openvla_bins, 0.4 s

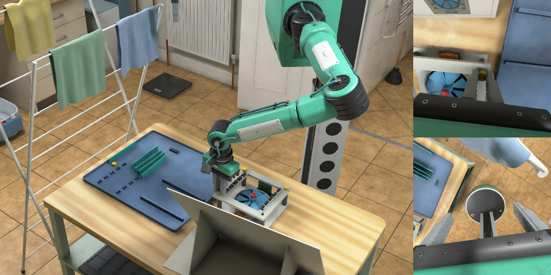R -114 -460 1899, 0 82 58, -6 -58 81, 110. L 42 162 1625, -1 82 58, -76 -38 52, 15. Base. Camera 2018, 1 -82 -58

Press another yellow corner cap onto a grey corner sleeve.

128 128 128 128 128 128 255 128 131 130 128 128 128 19 128 128 128
